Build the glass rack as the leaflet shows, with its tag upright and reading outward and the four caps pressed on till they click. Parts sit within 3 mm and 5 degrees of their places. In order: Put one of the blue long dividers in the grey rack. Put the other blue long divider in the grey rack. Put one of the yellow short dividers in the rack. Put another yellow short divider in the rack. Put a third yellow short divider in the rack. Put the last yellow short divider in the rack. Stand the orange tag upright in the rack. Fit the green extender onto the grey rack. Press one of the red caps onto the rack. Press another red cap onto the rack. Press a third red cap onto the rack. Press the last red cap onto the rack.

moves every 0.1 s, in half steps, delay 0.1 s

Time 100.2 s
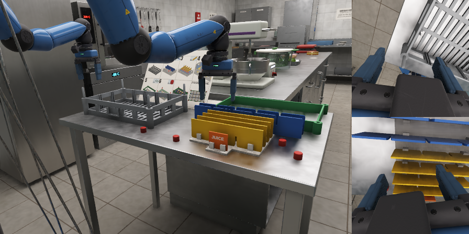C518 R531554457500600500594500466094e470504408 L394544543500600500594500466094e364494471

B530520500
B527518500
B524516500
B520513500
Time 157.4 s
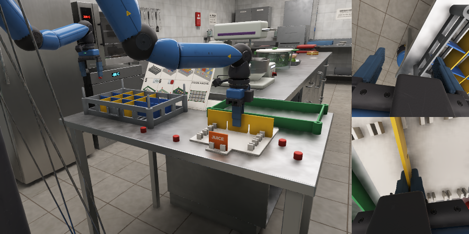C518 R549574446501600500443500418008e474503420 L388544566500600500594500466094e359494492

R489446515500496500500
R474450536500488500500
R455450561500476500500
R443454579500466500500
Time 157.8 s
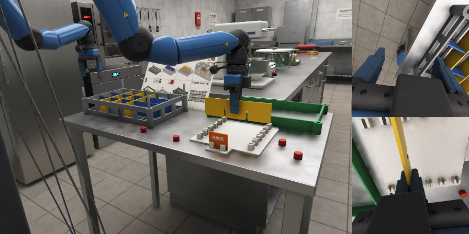C518 R545562452501600500448500414008e470504421 L388543566500600500594500466094e359494492

R436460586499456498500
R430464588499450498500
R426466586499444498500
R421470582500440500500
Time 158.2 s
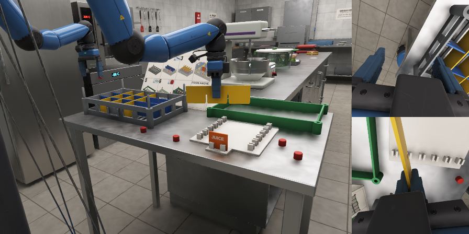C518 R530553471503600499481500402008e463505425 L388544566500600500594500466094e359494492

R417474580500438500500
R413476575502436499500
R407476570502436499500
R402480566502436499500
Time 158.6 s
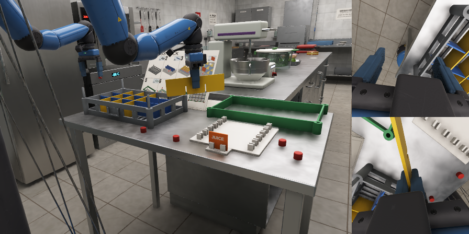C518 R511547487505600501528500404008e457506428 L388544566500600500594500466094e359494492

R399484561502438499500
R398490556502444499500
R395498552502448499500
R402508544503458500500
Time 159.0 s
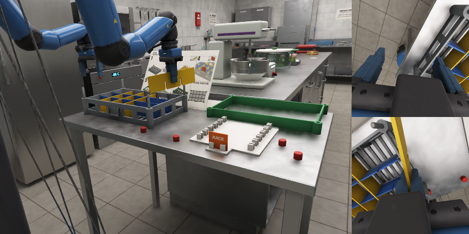C518 R488544500505600504567499426008e451507429 L388544566500600500594500466094e359494492

R418520536503470500500
R441534524501480502500
R464544515501488502500
R483538507
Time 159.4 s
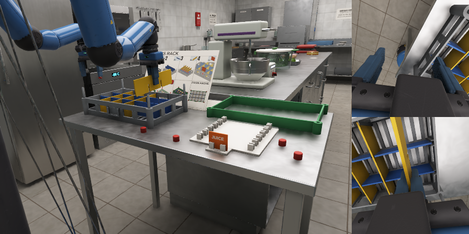C518 R472550507504600506581500442008e447507428 L388544566500600500594500466094e359494492

R494518502500498500500
hold
hold
R502512499500500500504
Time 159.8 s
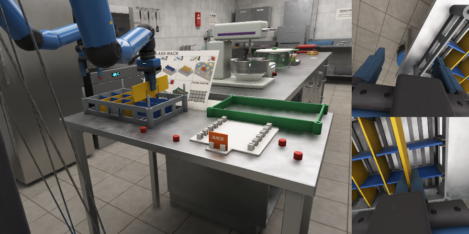C518 R471554507504600506582500443008e447507428 L388544566500600500594500466094e359494492

R502526499
R500526497
R498520494
R498520497
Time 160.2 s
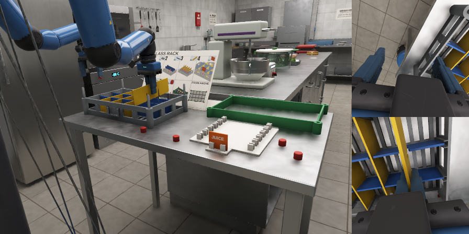C518 R471558507504600506582500443008e447508427 L388544566500600500594500466094e359494492

R499528498497500502500
R500550500492500506500
R500568500490500507500
R500566500493500505500
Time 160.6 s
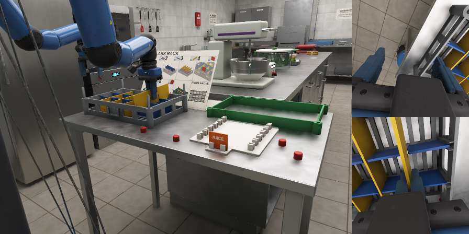C518 R471567507502600502582500443008e448507430 L388544566500600500594500466094e359494492

R500548500
R500524500
hold
hold
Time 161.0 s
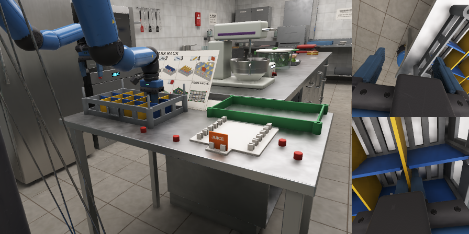C518 R471576507500600500582500443008e448506431 L388544566500600500594500466094e359494492

hold
R500500500500500500516
hold
hold
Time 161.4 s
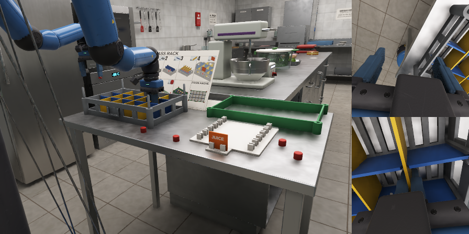C518 R471576507500600500582500443008e448506431 L388544566500600500594500466094e359494492

hold
hold
R500500500
R500496500
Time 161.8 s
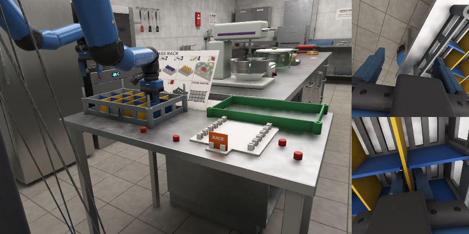C518 R471576507500600500582500443024e448506431 L388544566500600500594500466094e359494492

R500472500
R500448500
R500436497
R503436493500502500500
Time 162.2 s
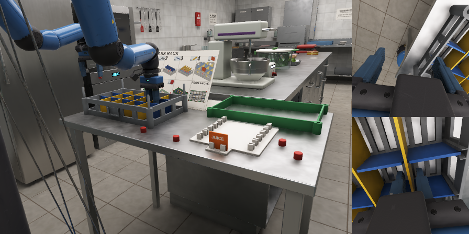C518 R471568507500600500582500443024e448507430 L388544566500600500594500466094e359494492

R514452475500508500500
R527472452498514501500
R542486424498526501500
R554492406500538500500
